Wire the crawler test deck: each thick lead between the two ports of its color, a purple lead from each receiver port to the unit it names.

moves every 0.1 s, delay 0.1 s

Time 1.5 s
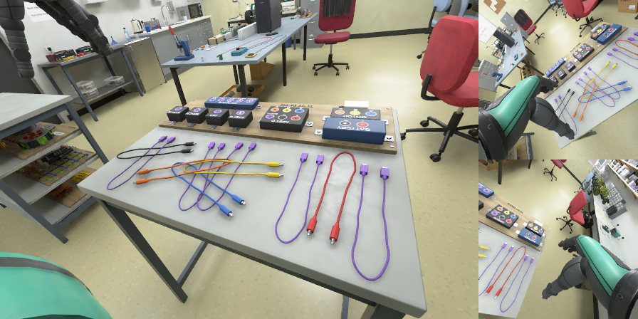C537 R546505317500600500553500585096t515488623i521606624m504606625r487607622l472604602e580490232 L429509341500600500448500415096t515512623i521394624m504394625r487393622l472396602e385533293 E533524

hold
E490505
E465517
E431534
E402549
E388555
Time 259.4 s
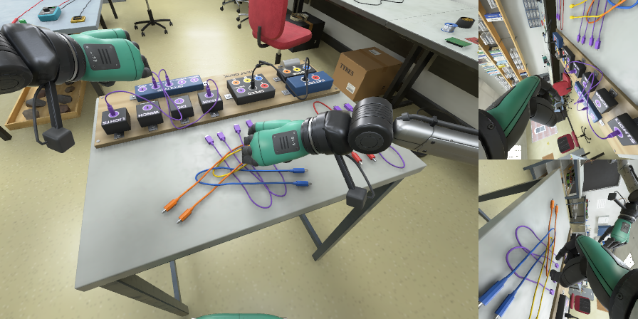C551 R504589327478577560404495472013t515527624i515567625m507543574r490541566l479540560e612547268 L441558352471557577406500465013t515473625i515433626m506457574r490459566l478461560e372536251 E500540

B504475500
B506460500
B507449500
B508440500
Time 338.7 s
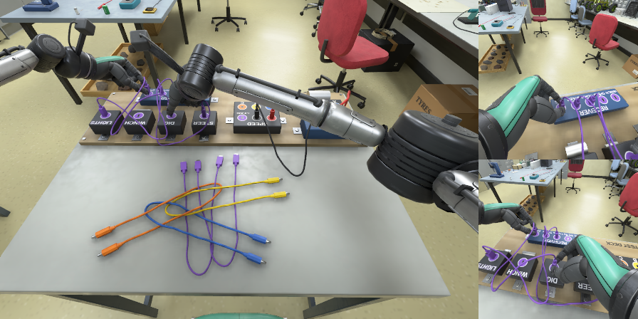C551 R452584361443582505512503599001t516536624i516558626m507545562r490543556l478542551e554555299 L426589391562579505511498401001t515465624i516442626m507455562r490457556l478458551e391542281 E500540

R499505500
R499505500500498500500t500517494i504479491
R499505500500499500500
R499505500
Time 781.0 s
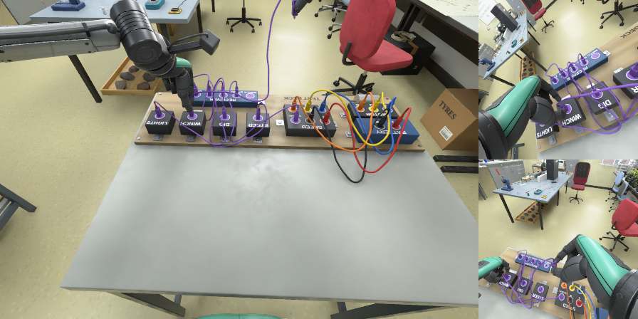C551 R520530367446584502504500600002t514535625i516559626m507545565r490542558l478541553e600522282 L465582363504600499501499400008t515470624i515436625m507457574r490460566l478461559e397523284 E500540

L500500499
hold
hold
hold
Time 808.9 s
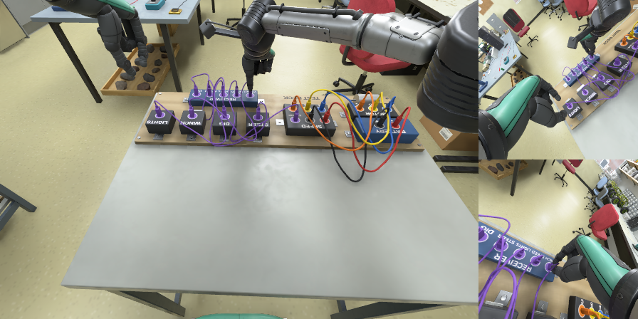C551 R502585391500600501514499599000t516538624i519552625m507545563r490543556l478542551e554526302 L446552352508600496476498403013t515473624i515433625m507457574r490460566l478461559e382518268 E500540

R499505500
R499502500
hold
Rt501516494i501485493
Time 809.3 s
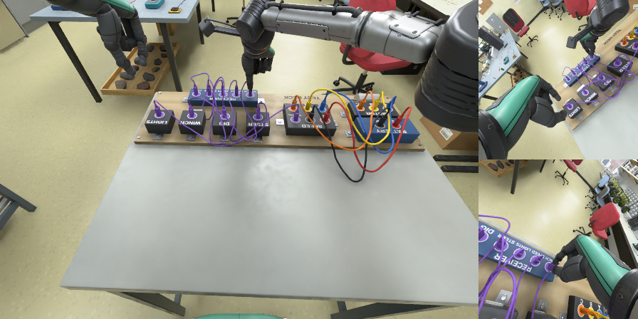C551 R502585391501600499514501599000t516538624i519552625m507545563r490543556l478542551e554526301 L446552352508600496476498403013t515473624i515433625m507457574r490460566l478461559e382518267 E500540

hold
hold
hold
R500501500
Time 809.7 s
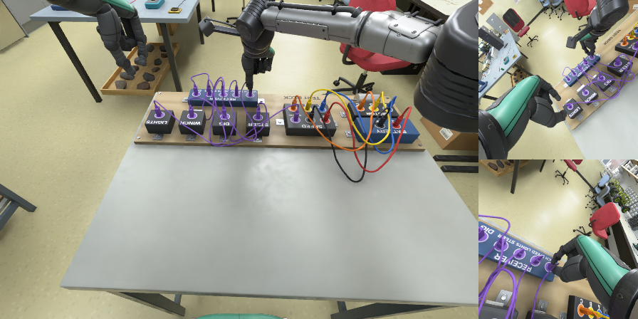C551 R502585391501600499514501599000t516538624i524551625m507545563r490543556l478542551e553526301 L446552352508600496476498403013t515473624i515433625m507457574r490460566l478461559e382518267 E500540

R500499500
R500498500
R499497500
Ri497494497
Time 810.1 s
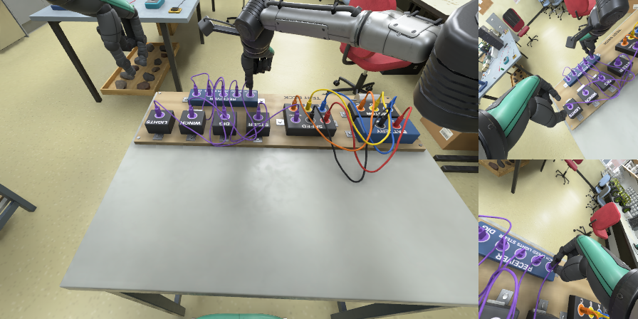C551 R501585390501600498514502599000t514542623i522544622m507545563r490543556l478542551e553526301 L446552352508600496476498403013t515473624i515433625m507457574r490460566l478461559e382518267 E500540

hold
hold
R502500501t507509497i501496498
Rt507504500i500501501m500500501r500499501l501500501
Rt506495502i499506503m500498511r500497511l501497509
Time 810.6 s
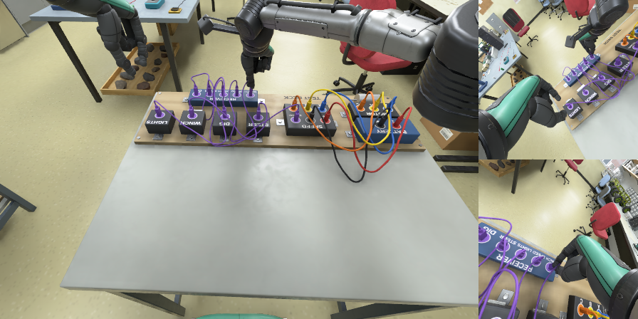C551 R501584390501600498514502599000t509542622i518544622m507545563r490543556l478542551e553526301 L446552352508600496476498403013t515473624i515433625m507457574r490460566l478461559e382518267 E500540

hold
Ri499505502
Ri499504502r500500502
R501501500
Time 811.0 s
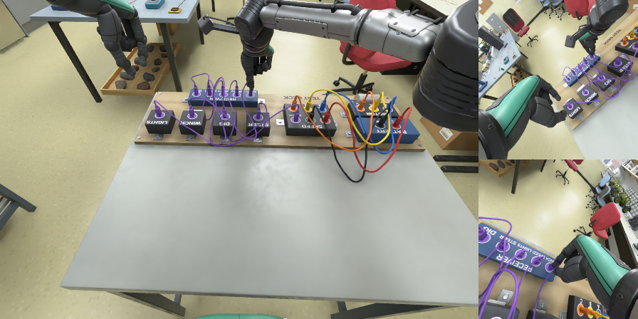C551 R501584390501600498514502599000t510537624i518545623m507543574r490540566l479539560e553526301 L446552352508600496476498403013t515473624i515433625m507457574r490460566l478461559e382518267 E500540

R499500499
R497499499i499503502
R495498499
Ri500501500
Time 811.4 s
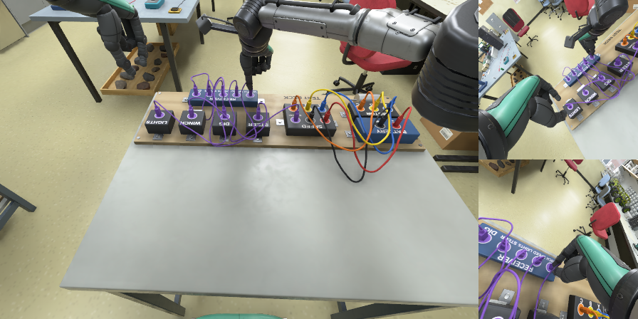C551 R500584390501600498514502599000t512536624i517548625m507543574r490540566l479539560e553526301 L446552352508600495476497403013t515473624i515433625m507457574r490460566l478461559e382518267 E500540

R498499500t503510498i501496498r500500499l500500499
Rt503514497i501492497m500500497r500500497l500500497
Rt503517495i502491496l501500497
Rt503517495i502490496m500500497r500500497
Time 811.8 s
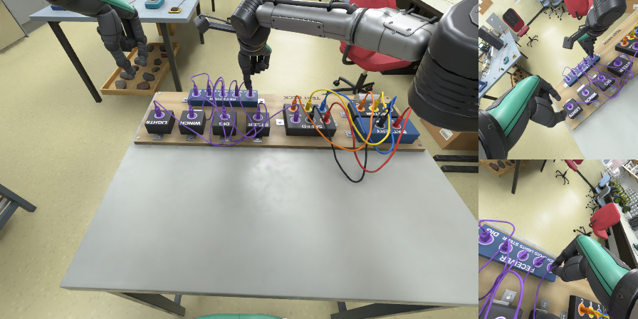C551 R500583390501600498514502599000t513537625i518546624m507543572r490540564l479539558e552526301 L446552352508600495476497403013t515473624i515433625m507457574r490460566l478461559e382518267 E500540

Rt504517495i502488495m500500497r500500497l501501497
Rm500500497
Rt504516494i499486493m500500497r500500497l500500498
Rt506518494m500500497r500500497l500500498
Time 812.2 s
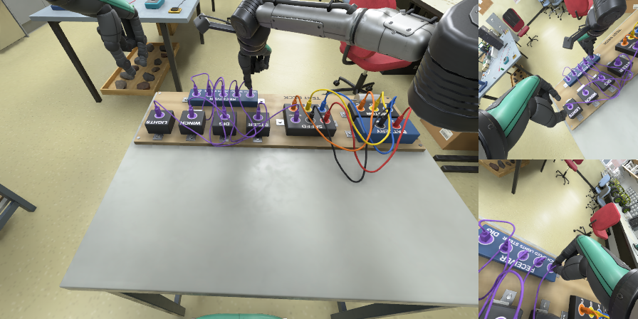C551 R500583390501600498514502599000t510540624i517546624m507543568r490540561l479540555e552526301 L446552352508600495476497403013t515473624i515433625m507457574r490460566l478461559e382518267 E500540

Rt506516494i502488494r500500498
Rt506506498i500499499m500500502r500500502l500500501
Rt505494500i498511501m500500506r500500504l500500503
Rt504489500i497516501m500500506r500499504l500499503
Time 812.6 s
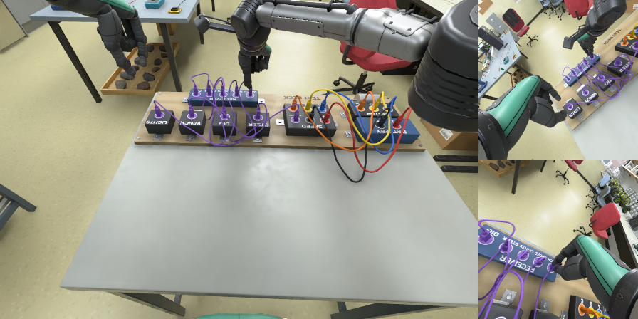C551 R500583390501600498514502599000t511541624i519547624m507543567r490540559l479540554e552526301 L446552352508600495476497403013t515473624i515433625m507457574r490460566l478461559e382518267 E500540

Rt503490501i498514501m500501505r500500502l500500502
Ri498509501r500500502l500500502
Rr500500502
Ri499501500l500500502
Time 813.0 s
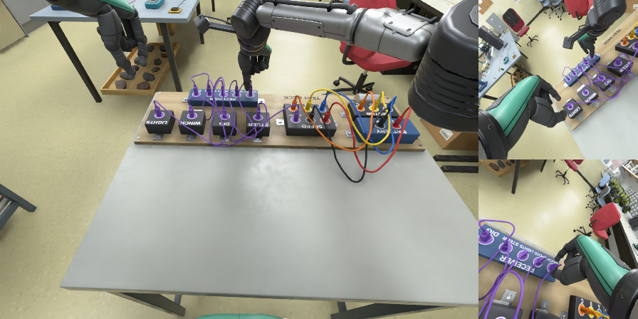C551 R500583390501600498514502599008t515530625i516564626m507544574r490540564l478539558e552526301 L446553352508600495476497403013t515473624i515433625m507457574r490460566l478461559e382518267 E500540

Rr500500502
Rr500501501
Rl501500501
hold
R500499499500498500500
R502498499500494500500
R504498499500491500500
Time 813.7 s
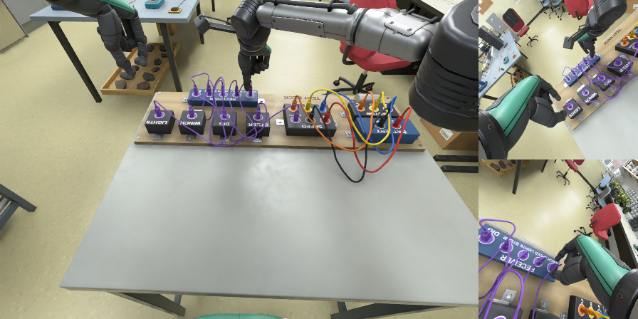C551 R500583390501600498512502599009t515530625i515564625m507544574r490540566l479539559e552526301 L446553352508600495476497403013t515473624i515433625m507457574r490460566l478461559e382518267 E500540

R506500500501490500500
R505503500501491501500
R503506500501492501500e510500499
R501508500501494501500
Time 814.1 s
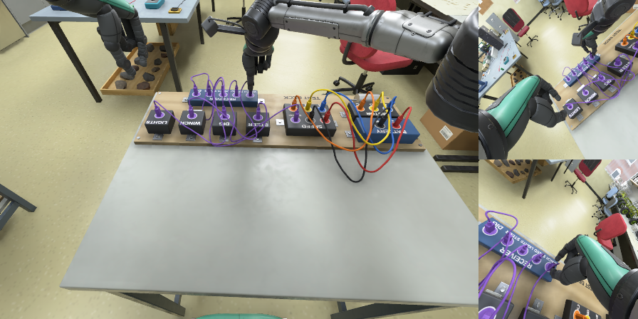C551 R501584390501600499499501600009t515530625i515564625m507544574r490540566l479539559e557526301 L446552352508600495476497403013t515473624i515433625m507457574r490460566l478461559e382518267 E500540

R500509500501496501500
R500509500
hold
hold
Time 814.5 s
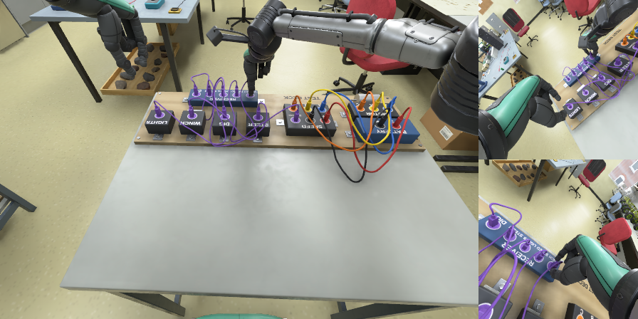C551 R502588390500600500494500600009t515530625i515564625m507544574r490540566l479539559e559527301 L446553352508600495476497403013t515473624i515433625m507457574r490460566l478461559e382518267 E500540

hold
R500499499500502500500t500504500i500498500
R500499500500504500500t500507500i500495500
hold
Rt500506500i501494500
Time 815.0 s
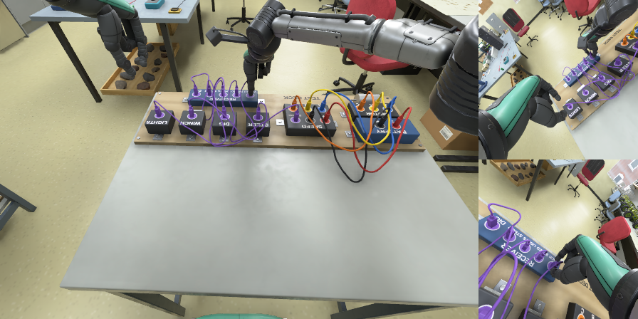C551 R502587390500600500496500600007t515532625i515563626m507544574r490540566l479539559e558527301 L446553352508600495476497403013t515473624i515433625m507457574r490460566l478461559e382518267 E500540

Rt501505499i501496499
Rt501510497i501491497m500499498r500500498l500500499
Rt501515494i502486494m500500497r500500497l500500497
R500500499t501516494i502485494
R500501499500502500500m500500497r500500497l501500497
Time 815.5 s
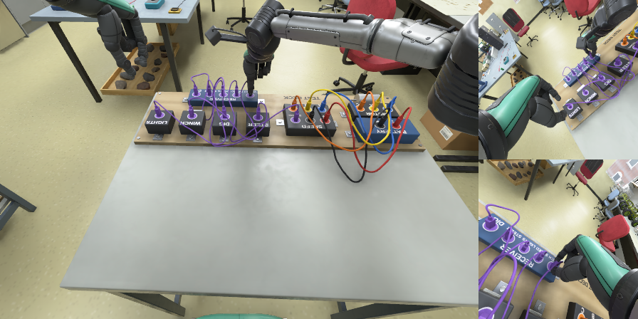C551 R502587390500600500498500600001t515535625i516559626m507544572r490540564l479539558e558527301 L446553352508600495476497403013t515473624i515433625m507457574r490460566l478461559e382518267 E500540

R500501499500504500500i502486495m500500497r500500497
R500502500500505500500t502514495m500500497l501501498
R500503500500505500500m500500497r500500497l500500498
R500505499500501500500
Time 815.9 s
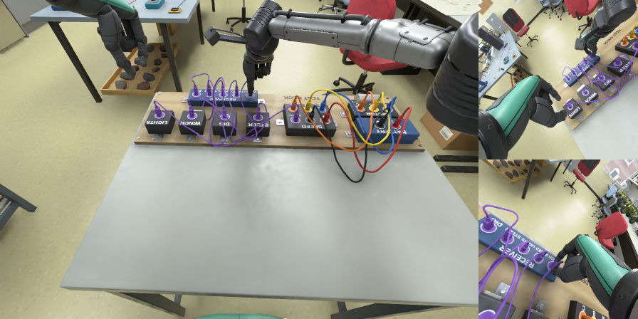C551 R502588390500600500502500600001t515536624i516559625m507544569r491540561l480540555e557527301 L446553352508600496476497403013t515473624i515433625m507457574r490460566l478461559e382518267 E500540

R500505499500498500500m500500497r499501497l500500498
hold
Rm500500497l500501498
hold
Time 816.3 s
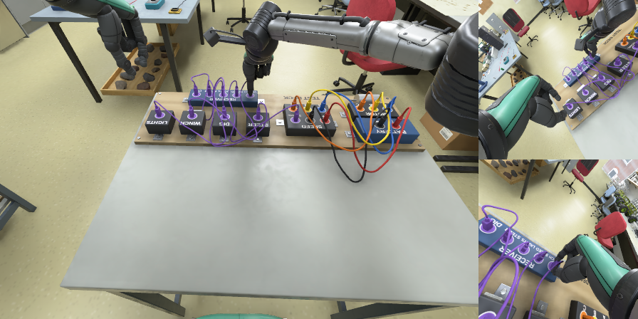C551 R501588390500600501502499600001t515536624i516559625m507544565r490541558l479540553e557528301 L446553352508600496476498403013t515473624i515433625m507457574r490460566l478461559e382518267 E500540

Rm500501498r500501499l500501499
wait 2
R500506499499502500500t502518493i503482493r500501499l500501499
R500506499499504500500t503520493i504481493
R500507498499502499500r500501499
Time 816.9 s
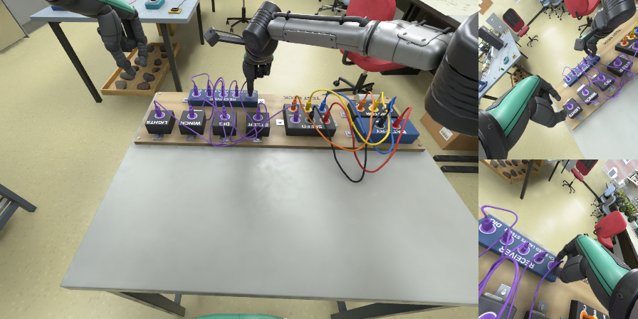C551 R501588390499600501504499600001t515536624i516559625m507545563r490542556l478542551e557528301 L446553352508600496476498403013t515473624i515433625m507457574r490460566l478461559e382518267 E500540

R501507498499499499500i503481492
R500507499499500500500
R499508500499503500500
R500508500499501500500
